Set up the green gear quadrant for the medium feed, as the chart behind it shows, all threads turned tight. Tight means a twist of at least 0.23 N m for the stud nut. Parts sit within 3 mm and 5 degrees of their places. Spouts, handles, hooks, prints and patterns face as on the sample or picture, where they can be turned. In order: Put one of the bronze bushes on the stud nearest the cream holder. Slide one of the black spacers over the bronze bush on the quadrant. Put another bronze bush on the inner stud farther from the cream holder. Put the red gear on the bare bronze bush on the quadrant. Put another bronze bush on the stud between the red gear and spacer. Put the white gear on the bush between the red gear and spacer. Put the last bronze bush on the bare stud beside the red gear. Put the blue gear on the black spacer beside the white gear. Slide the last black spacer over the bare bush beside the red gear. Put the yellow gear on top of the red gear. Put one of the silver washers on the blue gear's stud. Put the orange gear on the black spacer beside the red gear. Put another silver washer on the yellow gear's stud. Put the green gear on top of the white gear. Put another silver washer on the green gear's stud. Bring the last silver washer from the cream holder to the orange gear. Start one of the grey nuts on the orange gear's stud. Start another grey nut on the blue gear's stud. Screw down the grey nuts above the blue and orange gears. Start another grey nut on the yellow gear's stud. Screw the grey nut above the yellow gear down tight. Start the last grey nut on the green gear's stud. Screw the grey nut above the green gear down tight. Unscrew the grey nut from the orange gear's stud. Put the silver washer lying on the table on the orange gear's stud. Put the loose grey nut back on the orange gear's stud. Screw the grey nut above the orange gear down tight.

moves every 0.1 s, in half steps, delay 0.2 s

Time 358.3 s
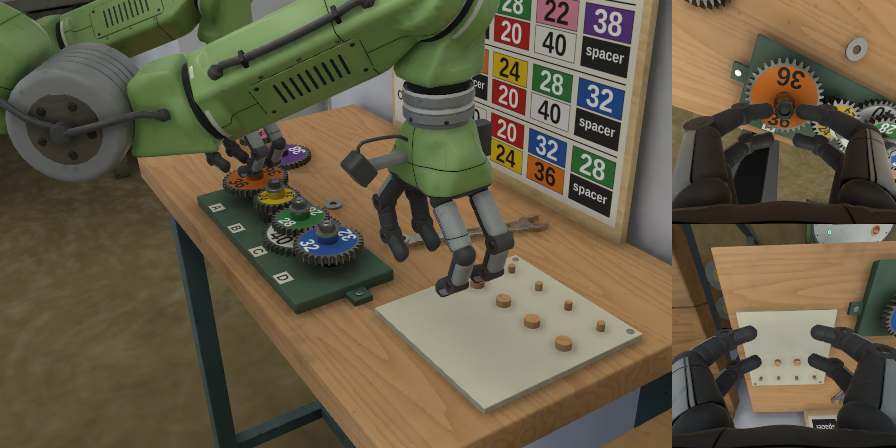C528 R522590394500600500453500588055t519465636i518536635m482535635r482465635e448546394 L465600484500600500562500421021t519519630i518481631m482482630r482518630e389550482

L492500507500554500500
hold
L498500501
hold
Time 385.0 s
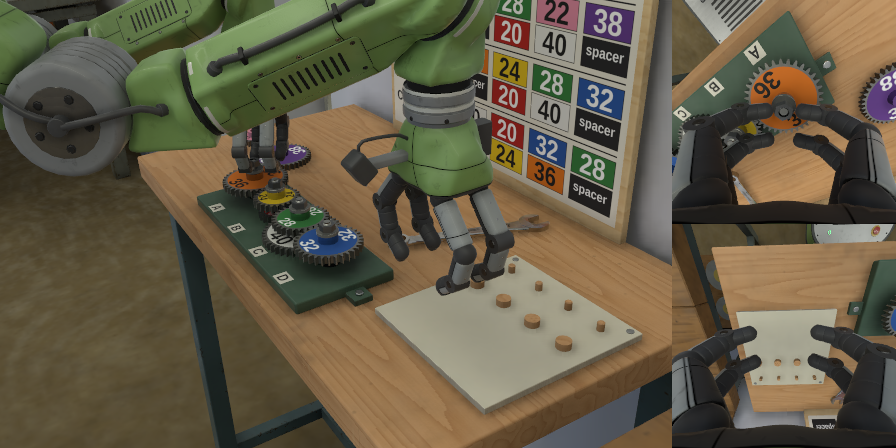C528 R522589394500600500453500588055t519465635i518535635m482535635r482465635e447544394 L473600487500600500491500600021t519519630i518481630m482482631r482518630e398556483

L483498515500374500500
L481498511500376500500
L481498507500376500500
L481500504500380500500
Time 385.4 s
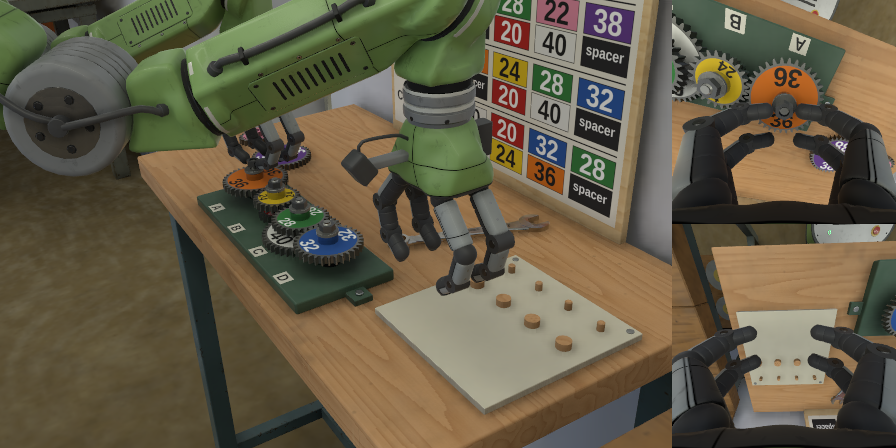C528 R523589394500600500453500588055t519465635i518535635m482535635r482465635e447544394 L471600490500600500417500555021t519519630i518481630m482482631r482518630e396558483

L482500501500390500500
L483500499500410500500
L490498499500448500500
L496498500500480500500
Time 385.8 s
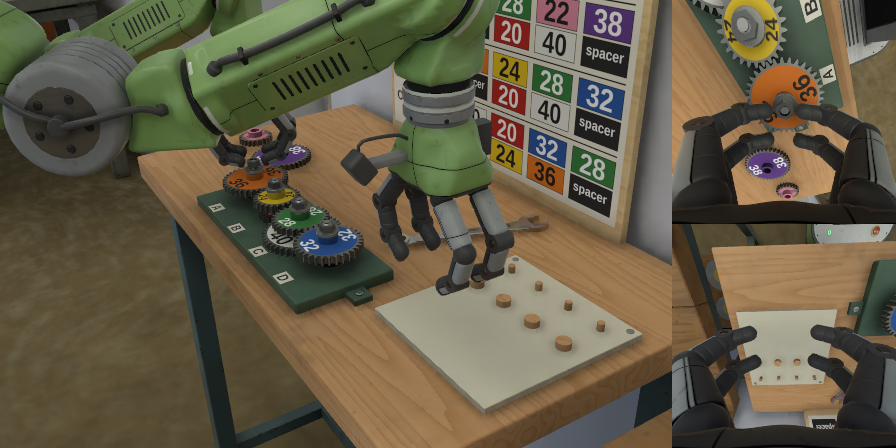C528 R522589394500600500453500588055t519465635i518535635m482535635r482465635e447544394 L467600491500600500402500478021t519519630i518481630m482482631r482518630e394560483

hold
L497500499
Lt500497500i500503500m500503500r500497500
L497500499500504500500t500495500i500505500m500505500r500495500
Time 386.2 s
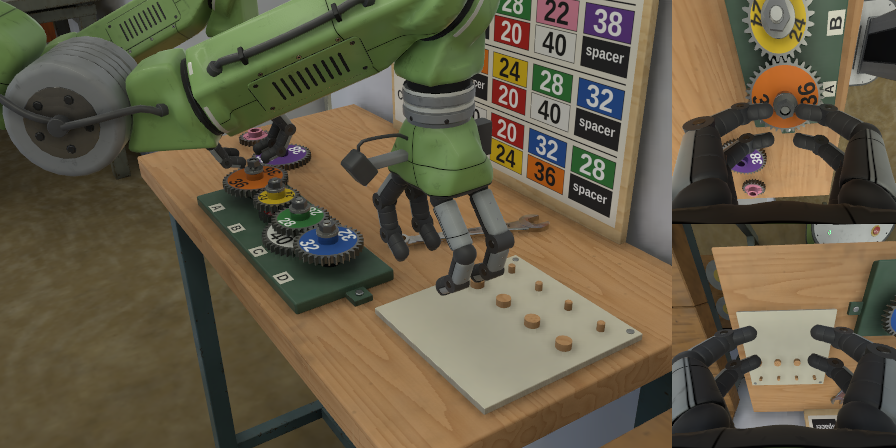C528 R523589394500600500453500588055t519465635i518535635m482535635r482465635e447544394 L467600491500600500407500463021t519519630i518481630m482482631r482518630e393560483

L498500501500508500500m500505500
L501498502500516500500t500501500i500505500m500505500r500495500
L503498501499528498500i500499500m500504500r500495500
L505500501499550498500t500495497i500509495m500509495r500492495
L508500502502574499500t500488493i500518488m500516489r500484489
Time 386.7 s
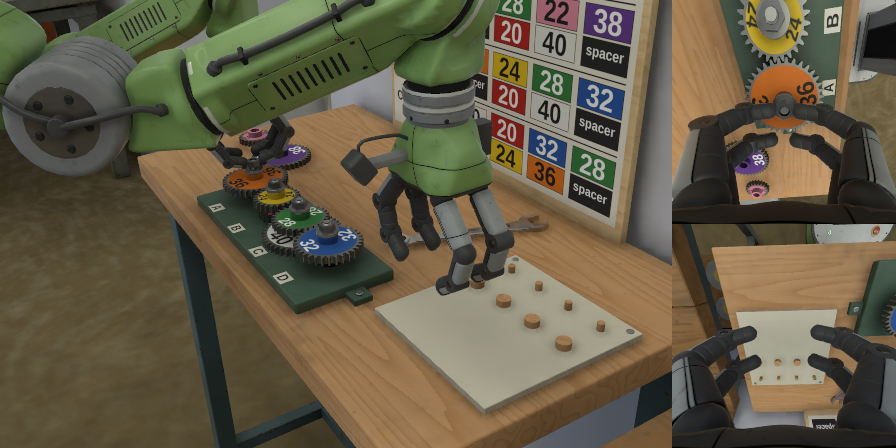C528 R522589394500600500453500588055t519465635i518535635m482535635r482465635e447544394 L467600491500600500404500471015t519516631i518485631m482487631r482513630e394560483

L512498500502596499500t500483490i500525483m500521484r500480484
L514498496500612500500t500486491i500523485m500515489r500485490
L514498492500620500500t499484491i500524485m500515490r500485491
L513498490500622500500t499486492i500523486m500514492r500486492
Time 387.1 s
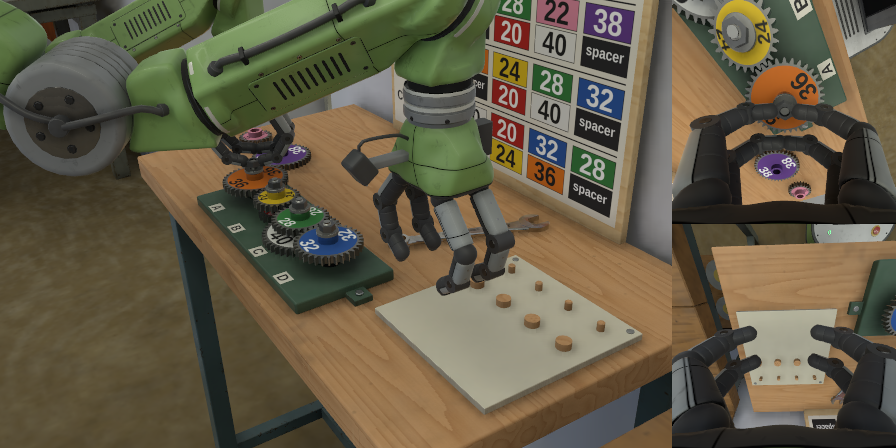C528 R523589394500600500453500588055t519465635i518535635m482535635r482465635e447544394 L470601491500600500403500526012t519514630i518486630m482495626r482506626e396558483

L509498488500624500500i500521487m500513492r500487493
L505498485500624500500t500488493i500520488m500512493r500489494
L502498485500622500500t501489494i500518490m500510495r500491495
L499498482500622500500t501491494i500516491m500508495r500492496
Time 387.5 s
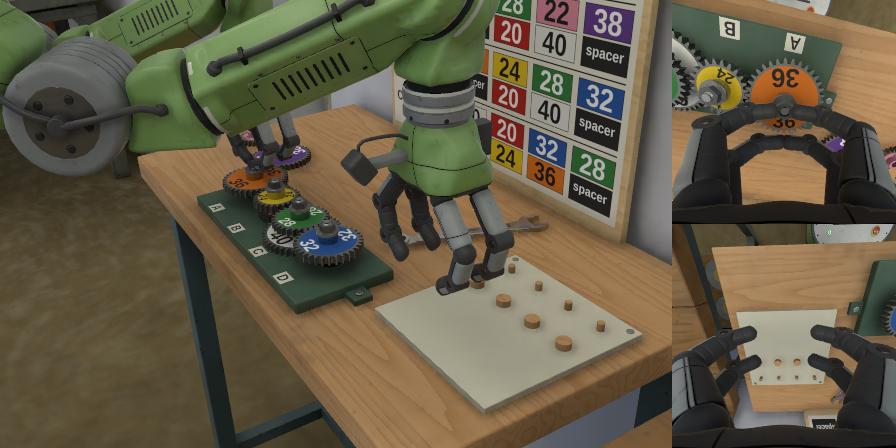C528 R522589394500600500453500588055t519465635i518535635m482535635r482465635e447544394 L472600488500600500457500590011t518514630i518486631m482494627r482506627e398556483

L494500483500622500500t500492495i500515492m500507496r500494497
L491500485500622500500i500513493m500505497r500495498
L487500487499622498500t500493496r500496498
L484498489499624498500i500512494m500504498
